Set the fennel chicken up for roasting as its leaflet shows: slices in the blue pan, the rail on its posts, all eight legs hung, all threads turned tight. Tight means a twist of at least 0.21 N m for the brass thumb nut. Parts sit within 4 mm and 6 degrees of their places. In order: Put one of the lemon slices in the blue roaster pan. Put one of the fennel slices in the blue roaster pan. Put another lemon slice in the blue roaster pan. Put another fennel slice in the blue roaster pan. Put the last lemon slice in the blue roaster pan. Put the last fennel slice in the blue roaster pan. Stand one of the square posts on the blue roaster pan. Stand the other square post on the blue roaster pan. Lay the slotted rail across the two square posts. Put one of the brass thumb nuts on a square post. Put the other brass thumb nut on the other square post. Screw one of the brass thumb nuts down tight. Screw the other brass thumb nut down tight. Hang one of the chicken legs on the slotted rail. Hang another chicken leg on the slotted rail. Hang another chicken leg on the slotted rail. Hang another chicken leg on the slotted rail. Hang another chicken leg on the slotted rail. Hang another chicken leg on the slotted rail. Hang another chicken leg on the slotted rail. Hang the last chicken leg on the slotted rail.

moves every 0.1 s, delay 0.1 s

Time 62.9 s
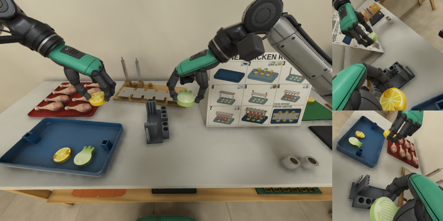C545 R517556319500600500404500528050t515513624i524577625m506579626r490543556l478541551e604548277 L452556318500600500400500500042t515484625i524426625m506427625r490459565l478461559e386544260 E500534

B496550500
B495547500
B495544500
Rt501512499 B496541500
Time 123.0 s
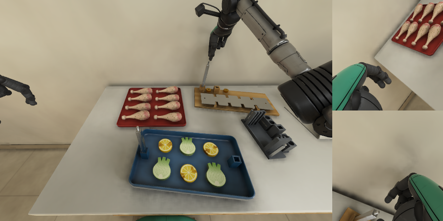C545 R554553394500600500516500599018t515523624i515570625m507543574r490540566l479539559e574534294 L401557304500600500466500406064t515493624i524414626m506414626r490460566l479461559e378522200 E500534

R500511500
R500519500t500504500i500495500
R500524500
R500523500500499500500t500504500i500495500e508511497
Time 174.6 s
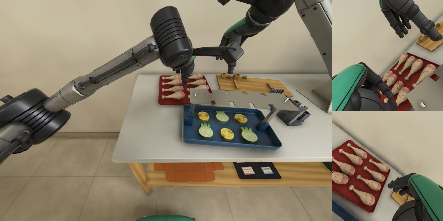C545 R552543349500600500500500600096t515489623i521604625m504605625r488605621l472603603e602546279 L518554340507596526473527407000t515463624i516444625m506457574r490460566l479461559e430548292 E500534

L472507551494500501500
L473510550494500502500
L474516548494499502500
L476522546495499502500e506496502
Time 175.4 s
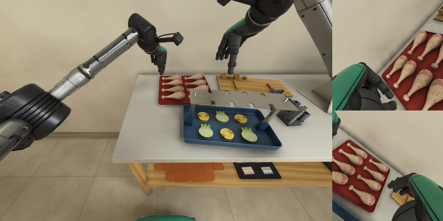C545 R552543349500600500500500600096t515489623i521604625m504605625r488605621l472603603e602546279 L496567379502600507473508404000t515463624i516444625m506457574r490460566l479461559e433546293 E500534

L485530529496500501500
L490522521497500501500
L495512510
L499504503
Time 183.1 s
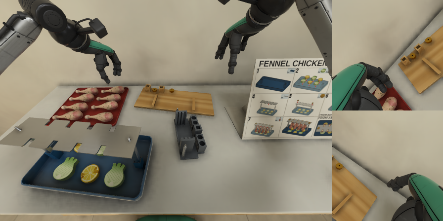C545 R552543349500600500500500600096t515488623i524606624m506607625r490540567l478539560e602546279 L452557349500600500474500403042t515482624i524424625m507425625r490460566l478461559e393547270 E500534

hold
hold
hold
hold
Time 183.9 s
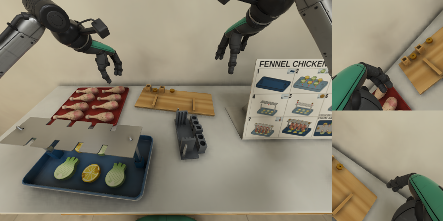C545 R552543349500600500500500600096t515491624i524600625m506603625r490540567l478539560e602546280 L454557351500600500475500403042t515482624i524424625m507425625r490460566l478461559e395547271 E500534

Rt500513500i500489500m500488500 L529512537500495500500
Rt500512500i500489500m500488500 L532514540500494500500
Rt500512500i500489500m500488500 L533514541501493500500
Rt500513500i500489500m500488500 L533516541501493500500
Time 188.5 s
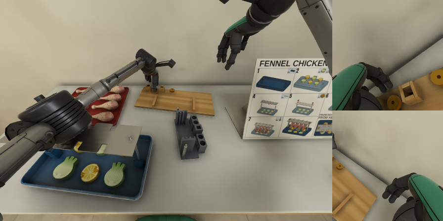C545 R552542349500600500500500600042t515519624i524575625m506576625r490541566l479539560e602546280 L487596391500600500501500400042t515482624i524425625m507424625r490460565l478461559e443550293 E500534

L500483500
L500477500
L500478498
L500486497
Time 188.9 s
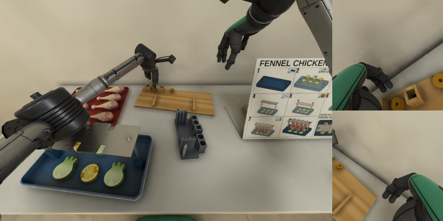C545 R552542349500600500500500600042t515519624i524575625m506576625r490541566l479539560e602546279 L487590391500600500501500400042t515482624i524425625m507424625r490460566l478461559e442548293 E500534

hold
hold
hold
L500508500
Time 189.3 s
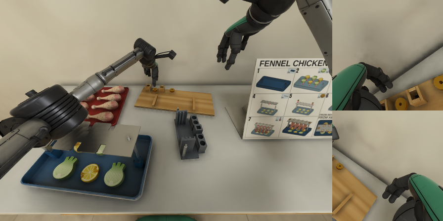C545 R552542349500600500500500600042t515519624i524575625m506576625r490541566l479539560e602546279 L487587390500600500501500400042t515482624i524425625m507424625r490460566l479461559e441547294 E500534

L500516500
L499524499
L499525499t500497500i500502500m500503500
L499521500t500492500i500508500m500508500
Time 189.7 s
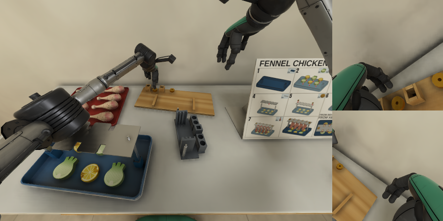C545 R552542349500600500500500600042t515519624i524575625m506576625r490541566l479539560e602546279 L487592390500600500501500400042t515482624i524425625m507424625r490460566l479461559e441550293 E500534

L500517499499500500500t500488500i500511500m500512500
L500512499t500498500i500502500m500502500
L500508499t500495499i500501500m500502499r500500499l500500499
L499498501500500500500t501491498i499504499m500504499r500500497l501500497
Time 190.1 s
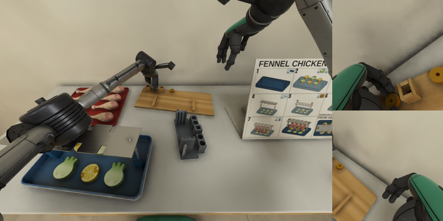C545 R552543349500600500500500600042t515519624i524575625m506576625r490541566l479539560e602546280 L486597391500600500501500400024t515473624i524434625m507434625r490460566l479461559e442552293 E500534

Lt501489498m499506499
L499498500500500500500r500500497l501499497
Lt500498500i500501500m500503499r500500497l500500498
Lt499499500l500500498
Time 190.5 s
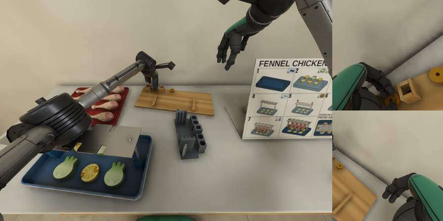C545 R552543349500600500500500600042t515519624i524575625m506576625r490541566l479539560e602546280 L486597391500600501501501400014t516465623i523437624m506436625r490460563l479461556e442552293 E500534

Lt500498499i500501500m500502499r500499498l500499498
Lt500496499i500502500m500503500r500499498
Lt500495499i500503500m500503500r500499498l500499498
L499500500r500499498l500499498
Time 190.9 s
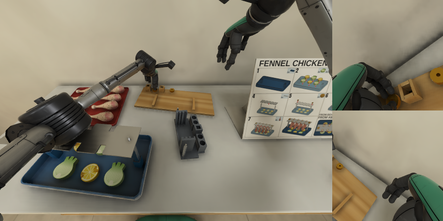C545 R552542349500600500500500600042t515519624i524575625m506576625r490541566l479539560e602546280 L486597391500600501501501400011t516464623i523438624m506438624r490459560l479460554e442552293 E500534

Lt500497499i500503499m500503499r500499498
Lt500497499i500503499l500499498
L500501500r499499498
Lt500499500i500501500
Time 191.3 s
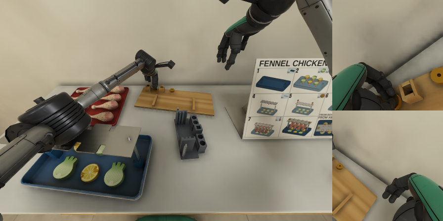C545 R552542349500600500500500600042t515519624i524575625m506576625r490541566l479539560e602546280 L486596391500600501501501400002t516459621i523442624m506442623r490458557l478458552e442552293 E500534

Lr499499499
L500500500
Lr500499500e498495501
hold
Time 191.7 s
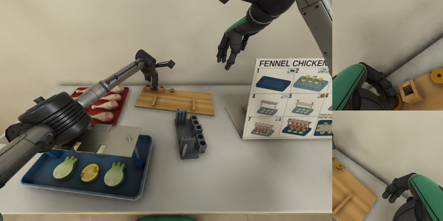C545 R552542349500600500500500600042t515519624i524575625m506576625r490541566l479539560e602546280 L486596391500600501501501400001t516458621i523443624m506442623r489457556l478458551e442551293 E500534

Le496492501
hold
L499499500
hold
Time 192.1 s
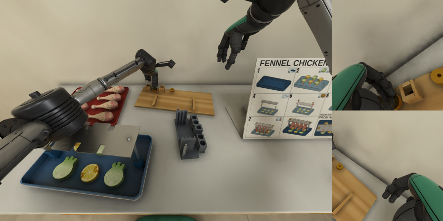C545 R552542349500600500500500600042t515519624i524575625m506576625r490541566l479539560e602546279 L486596390500600500501500400001t516458621i523443624m506442623r490457556l478458551e441549293 E500534

hold
Lt499511503i501495502m500495502r500502507l501502506
hold
L500499500
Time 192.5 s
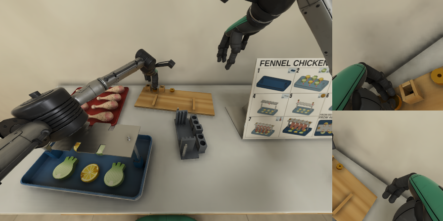C545 R552542349500600500500500600042t515519624i524575625m506576625r490541566l479539560e602546279 L486596391500600500501500400008t515463623i523440625m506440624r490458560l479459554e441549293 E500534

L500498500
Lt500507500i500494500m500494500r500500502l500500502
Lt500512500i500488500m500488500r500500502
Lt500512500i500488500m500488500
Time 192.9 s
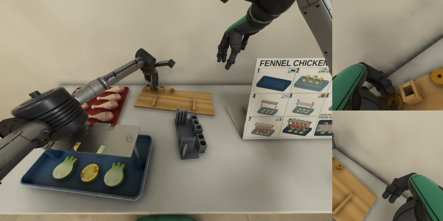C545 R552542349500600500500500600042t515519624i524575625m506576625r490541566l479539560e602546279 L486596391500600500501500400018t515470624i524437626m506436625r490459563l479460557e441548293 E500534

Lr500501501l500500501
Lr500501501
hold
Lr500500501l501501501
L500499499
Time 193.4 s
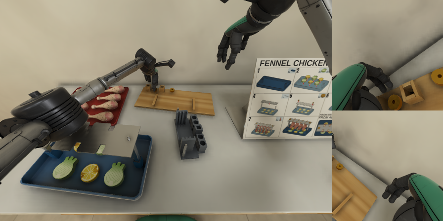C545 R552542349500600500500500600042t515519624i524575625m506576625r490541566l479539560e602546279 L486596391500600500501500400042t515482624i524425626m506424625r490460566l478460559e441548293 E500534

L500492499
L500483499
L500477499
L501478498
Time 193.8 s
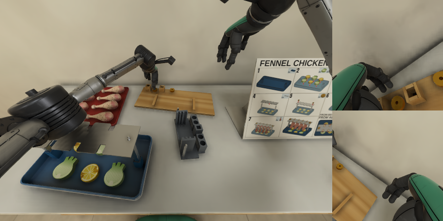C545 R552542349500600500500500600042t515519624i524575625m506576625r490541566l479539560e602546279 L486591390500600501501501400042t515482624i524425626m506424625r490460566l479461560e440547293 E500534

L501485498
hold
hold
L500500500
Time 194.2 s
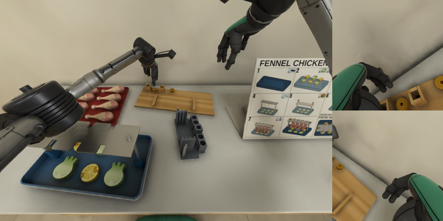C545 R552542349500600500500500600042t515519624i524575625m506576625r490541566l479539560e602546279 L486586390500600500501500400042t515482624i524425626m506424625r490460566l479461560e440545294 E500534

L500500500
L500506500
L500515500
L500523499499500500500
L500526500t500498500i500503500m500502500
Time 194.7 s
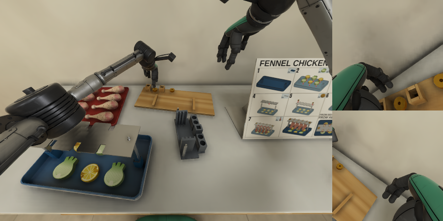C545 R552542349500600500500500600042t515519624i524575625m506576625r490541566l479539560e602546279 L486590390500600500501500400042t515482624i524425626m506424625r490460566l479461560e440546294 E500534

L500523500t500493500i500509500m500507500
L500515500t500488500i500513500m500512500
L499508499t500489500i500507500m500511500
Lt500496500i500505499m500505500
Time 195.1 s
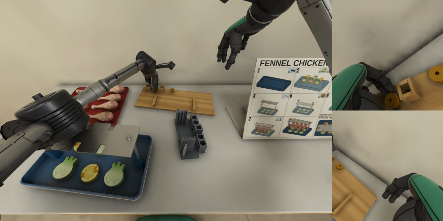C545 R552542349500600500500500600042t515519624i524575625m506576625r490541566l479539560e602546279 L487598390500600499501499400024t515473624i524435626m506433625r490460566l479461560e441550293 E500534

Lt500501500m500501500
Lt501496499i499504499m500503499r500500499l500500499
Lt501491497i499505499m500504498r500500497l500500497
Lt501490497m500504498l501500497
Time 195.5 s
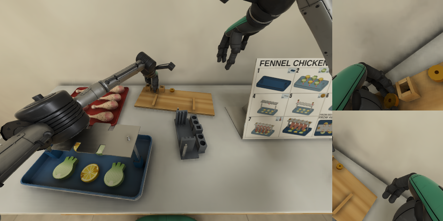C545 R552542349500600500500500600042t515519624i524575625m506576625r490541566l479539560e602546279 L486599390500600500501500400021t515472624i524437625m506435626r490460566l479461559e441550293 E500534

L500499500t500493498i500503499r500500497
L500491499r500500497l501499497
L499480498
L496470487r500500497l500500498e477491498
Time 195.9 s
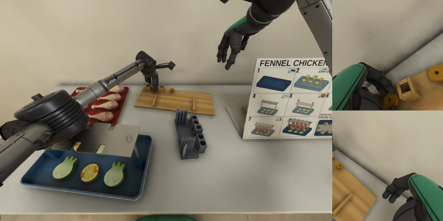C545 R552542349500600500500500600042t515519624i524575625m506576625r490541566l479539560e602546279 L486597390500600500501500400020t515471624i524438625m506435625r490460562l479460555e441550293 E500534

L492466472r500500497l500500498e461493495
R495504504 L488464461e454494491
R489510510 L486463457t501492498i499504499r500499497l500499498
R482519518 L487464457t501491498i499505499m500505498
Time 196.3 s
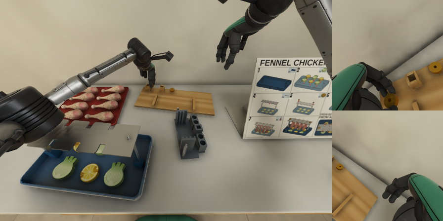C545 R551543350500600500500500600042t515519624i524575625m506576625r490541566l479539560e602546280 L483583378500600501501501400020t515471624i524438625m506435625r490460559l479460553e428547291 E500534

R476526524 L487465457t501490498l500499499
R472530528 L487465457m499506498r500499499l500499499
R470531529 L487465456
R469531530 L487465456r500499499l500499499e475487487
